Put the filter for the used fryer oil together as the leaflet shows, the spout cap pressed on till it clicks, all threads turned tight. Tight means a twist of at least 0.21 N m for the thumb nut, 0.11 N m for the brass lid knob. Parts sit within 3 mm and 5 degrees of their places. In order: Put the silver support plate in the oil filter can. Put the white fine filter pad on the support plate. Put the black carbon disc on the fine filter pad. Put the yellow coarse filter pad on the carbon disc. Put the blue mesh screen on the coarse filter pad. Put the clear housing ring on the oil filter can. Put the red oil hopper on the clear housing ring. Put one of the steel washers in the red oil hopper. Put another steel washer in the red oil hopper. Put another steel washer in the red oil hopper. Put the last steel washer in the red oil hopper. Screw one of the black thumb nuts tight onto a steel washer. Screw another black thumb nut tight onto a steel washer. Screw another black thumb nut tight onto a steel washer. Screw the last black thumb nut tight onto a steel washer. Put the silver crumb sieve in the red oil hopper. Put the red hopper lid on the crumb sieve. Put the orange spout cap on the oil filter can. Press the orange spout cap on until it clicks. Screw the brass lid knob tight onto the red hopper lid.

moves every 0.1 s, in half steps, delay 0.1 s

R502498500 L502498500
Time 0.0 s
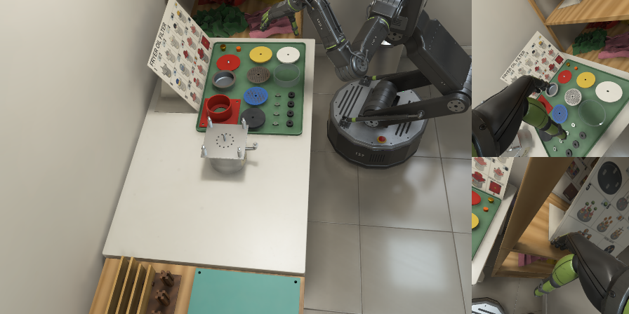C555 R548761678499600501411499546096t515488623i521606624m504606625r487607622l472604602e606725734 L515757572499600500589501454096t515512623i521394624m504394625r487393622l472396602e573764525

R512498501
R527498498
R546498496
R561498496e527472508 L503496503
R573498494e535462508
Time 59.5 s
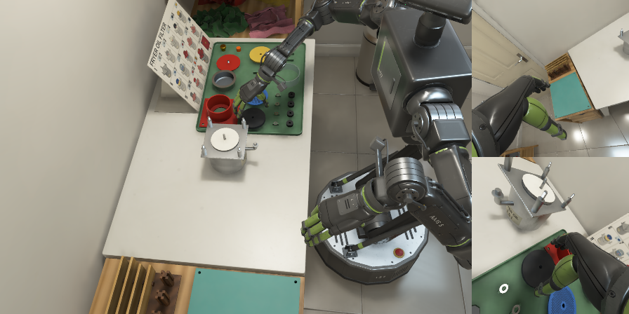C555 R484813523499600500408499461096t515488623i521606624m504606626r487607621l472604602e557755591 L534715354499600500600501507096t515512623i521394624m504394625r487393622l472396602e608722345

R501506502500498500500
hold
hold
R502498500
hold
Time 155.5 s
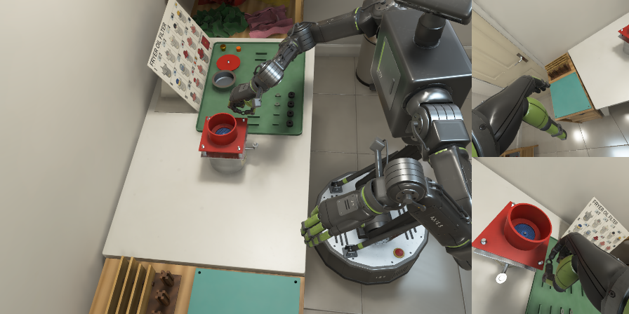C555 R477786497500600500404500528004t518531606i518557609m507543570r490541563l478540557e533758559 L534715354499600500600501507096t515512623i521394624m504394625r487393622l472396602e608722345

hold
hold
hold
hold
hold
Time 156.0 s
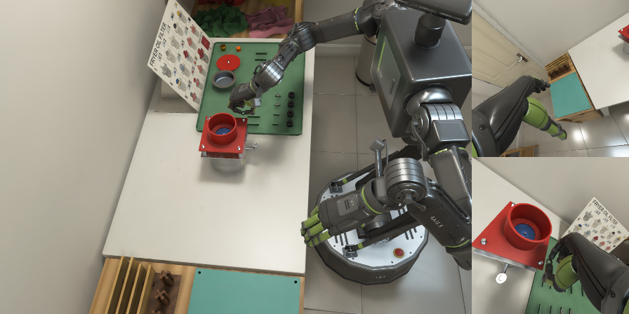C555 R477786497500600500404500528004t518531606i518557609m507543570r490541563l478540557e533758559 L534715354499600500600501507096t515512623i521394624m504394625r487393622l472396602e608722345

R501504496
R500510492
R500512492
R499508494
R500506498
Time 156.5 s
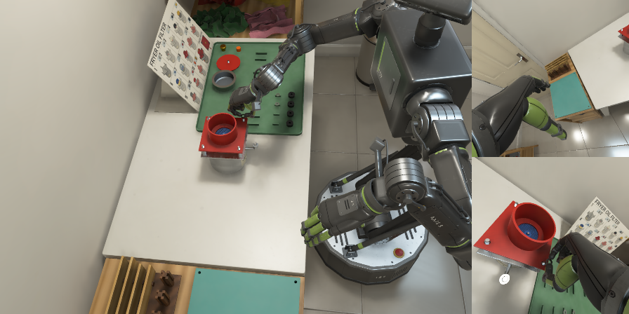C555 R477788495500600500404500528004t518531606i518557609m507543570r490541563l478540557e533759557 L534715354499600500600501507096t515512623i521394624m504394625r487393622l472396602e608722345

R502506500
R501506502
R501504502
R501502502
R501502502
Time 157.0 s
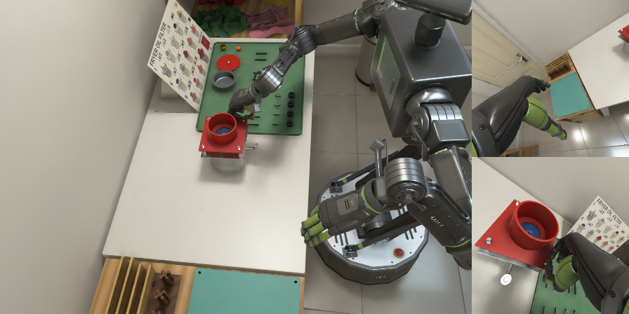C555 R477790495500600500404500528004t518531606i518557609m507543570r490541563l478540557e534760557 L534715354499600500600501507096t515512623i521394624m504394625r487393622l472396602e608722345

R501504502
R501504502t500501500
Rt500501500i500499500
Rt500499500i500501500
Rt500496500i500503500
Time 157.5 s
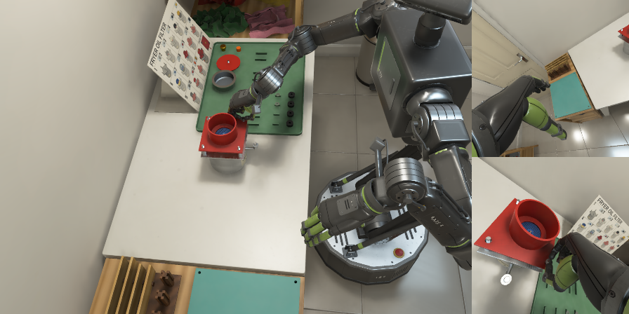C555 R477791495500600500404500528004t518531606i518557609m507543570r490541563l478540557e534760557 L534715354499600500600501507096t515512623i521394624m504394625r487393622l472396602e608722345

Rt499494499i499506499
Rt500497500i499509499m500500502r500500502l500500501
Rt500501500i499506499l500500502
Rm500500502
Rm500500502r500500502
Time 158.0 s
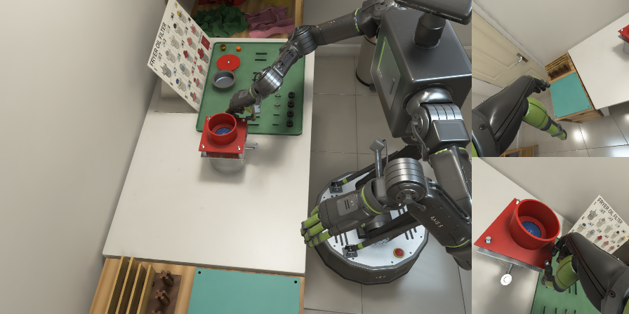C555 R477791495500600500404500528012t517528606i517565608m507543572r491541564l478540558e534760557 L534715354499600500600501507096t515512623i521394624m504394625r487393622l472396602e608722345

hold
Rl500499501
Rl501499501
hold
hold
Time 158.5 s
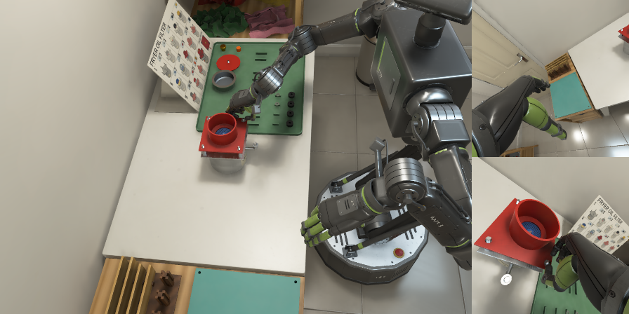C555 R477791495500600500404500528011t517529606i517566608m507543574r491541566l479539559e534760557 L534715354499600500600501507096t515512623i521394624m504394625r487393622l472396602e608722345

R503482503
R501462502500498502500
R500442502501494504500
R500424502502488509500
R491406502502484511500e480456508
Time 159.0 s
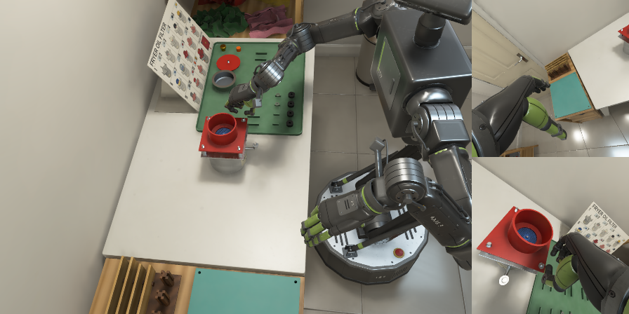C555 R477782495498600500403498525011t517529606i517566608m507543574r491541566l479539559e533757557 L534715354499600500600501507096t515512623i521394624m504394625r487393622l472396602e608722345

R475398500503482513500e476446507
R443420499503478515500
R416460499501478515500
R421518506500478516500
R445566514500478516500
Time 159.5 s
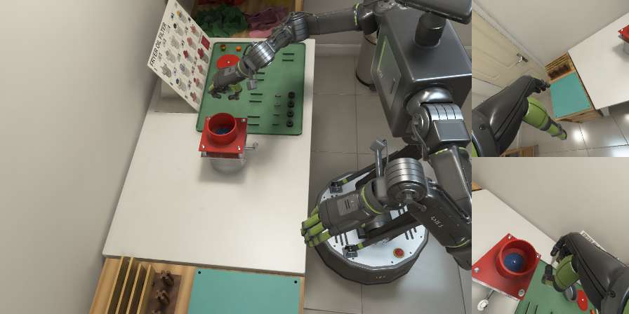C555 R462763494485599501401485506011t517529606i517566608m507543574r491541566l479539559e528746558 L534715354499600500600501507096t515512623i521394624m504394625r487393622l472396602e608722345

R507584530498476516500
R568576544498476518500e571546592
R604566549496478518500e587536604
R614554547496478516500e594522600
R613546545496478516500e598508592
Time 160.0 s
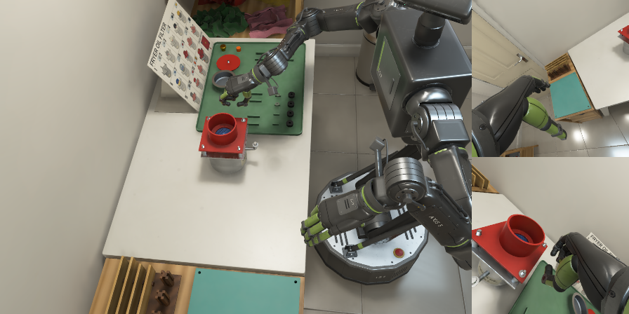C555 R472783504470595495406469486011t517529606i517566608m507543574r491541566l479539559e542756576 L534715354499600500600501507096t515512623i521394624m504394625r487393622l472396602e608722345

R611544542497478514500
R611542542495478513500
R615538543495476513500
R615534543495476513500
R613534543493478513500
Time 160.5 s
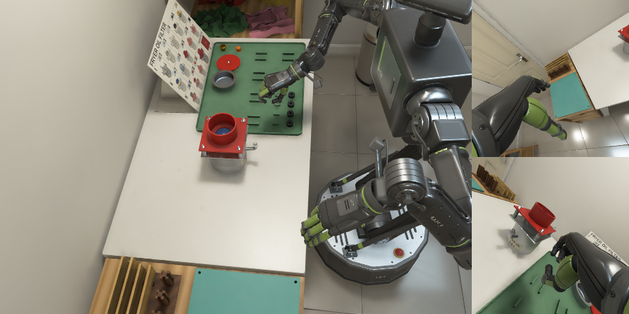C555 R503794515459590484416456468011t517529606i517566608m507543574r491541566l479539559e571753599 L534715354499600500600501507096t515512623i521394624m504394625r487393622l472396602e608722345

R604534538493480513500e573438540
R593538534495480513500e551444528
R570548525494482509500
R545558517494486507500
R522552509496490507500
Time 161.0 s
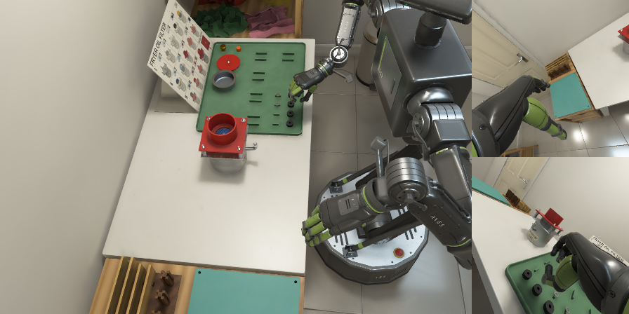C555 R527806523453584472428445456011t517529606i517566608m507543574r491541566l479539559e589740610 L535715354499600500600501507096t515512623i521394624m504394625r487393622l472396602e608722345

R509540504497492505500
R501522502498494501500
hold
hold
hold
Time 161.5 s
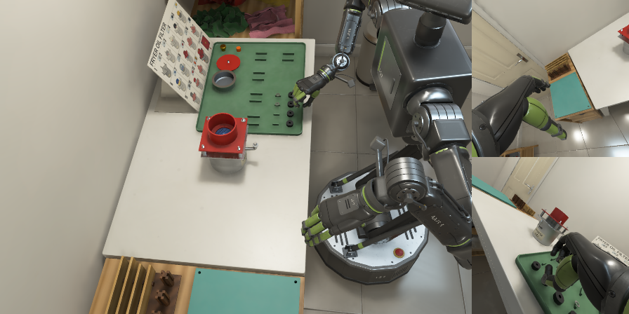C555 R529813524453582467432443454011t517529606i517566608m507543574r491541566l479539559e591743609 L534715354499600500600501507096t515512623i521394624m504394625r487393622l472396602e608722345

hold
hold
R498498501
hold
hold
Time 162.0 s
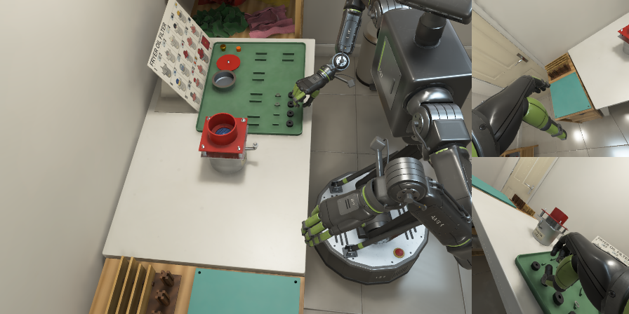C555 R529813524453582467432443454011t517529606i517566608m507543574r491541566l479539559e591743609 L534715354499600500600501507096t515512623i521394624m504394625r487393622l472396602e608722345

hold
B500497498
B499488489
B498473477
B497459465
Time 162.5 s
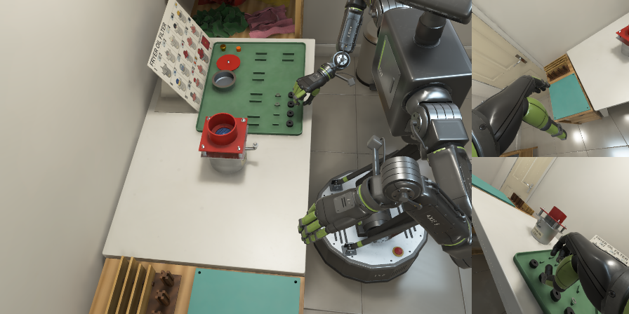C555 R530813528452582469431443455011t517529606i517566608m507543574r491541566l479539559e593743611 L532715357499600501600501505096t515512623i521394624m504394625r487393622l472396602e606722347

B496452459
B495451459
B496457464
B497469473
B499485486
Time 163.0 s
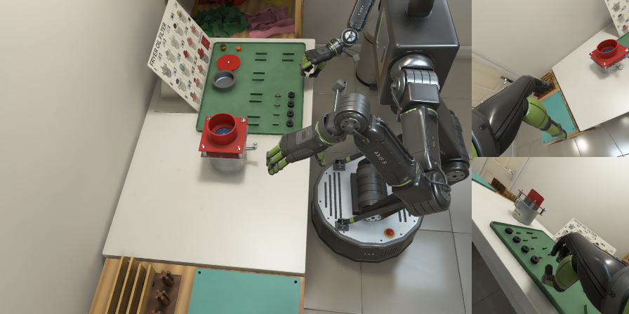C555 R539814567448582475426442466011t517529606i517566608m507543574r491541566l479539559e613743636 L516714399499600499600501491096t515512623i521394624m504394625r487393622l472396602e589722373

hold
hold
hold
hold
R502502511
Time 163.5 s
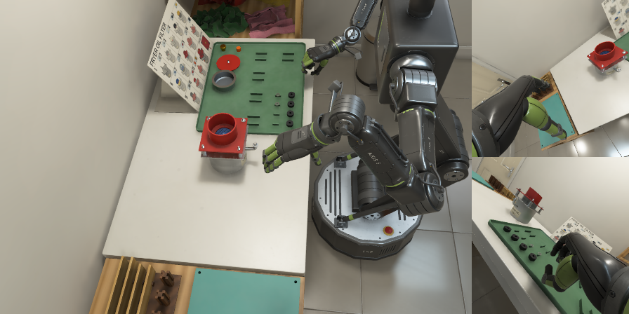C555 R540813567448582477425443466011t517529606i517566608m507543574r491541566l479539559e616743640 L515715398499600501599501490096t515512623i521394624m504394625r487393622l472396602e586722377

hold
hold
hold
hold
hold
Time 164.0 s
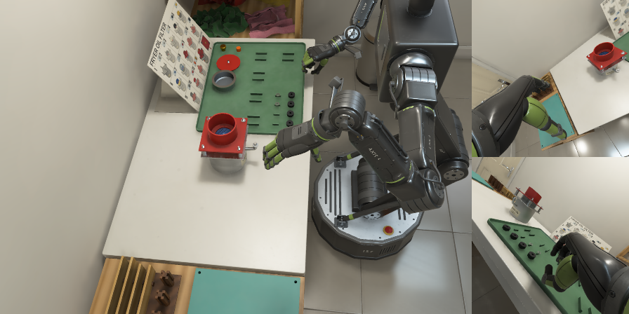C555 R540813568448582476425443467011t517529606i517566608m507543574r491541566l479539559e616743640 L515715400499600500599501490096t515512623i521394624m504394625r487393622l472396602e586722378

Lm500503500
Li498500500m500520498r500513502l500503502
Li496500500m500547483r501546492l502524507
Li495500500m502556459r502561468l506556494
Lm502540454r502550450l507561465
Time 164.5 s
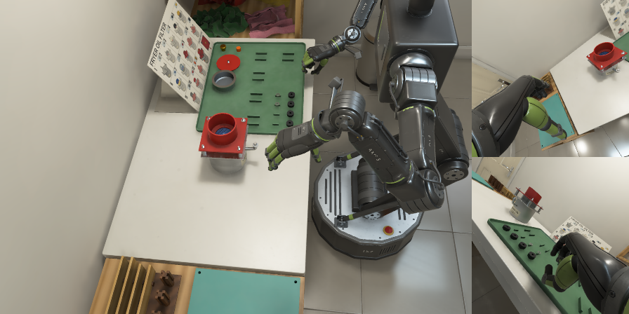C555 R540813568448582476425443467011t517529606i517566608m507543574r491541566l479539559e616743640 L515715400499600500599501490085t515512623i518395624m504429617r488425620l473411608e586722378

Li498500500m502516467r501521456l504539454
Lr501504475l502510464
Lm500500496l500499488
Lr501500496l501500497
L500500502m500500499l501500498
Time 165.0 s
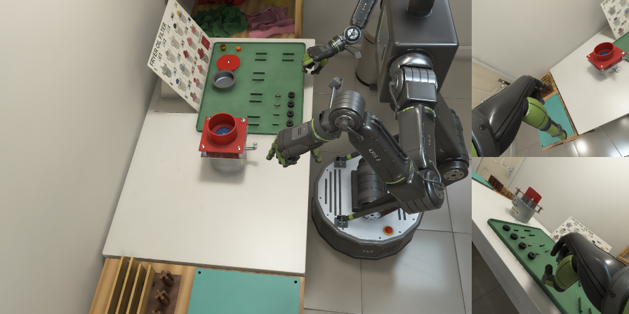C555 R540813568448582476425443467011t517529606i517566608m507543574r491541566l479539559e616743640 L515715400499600500599501490072t515512623i516395624m506456575r490460568l479462562e586722378

L499506506500502500500l500499497
L495518511500506498500
L490530518501510496500e493518503
L486540525503514497500e487528505
L483550537503518497500e484536507
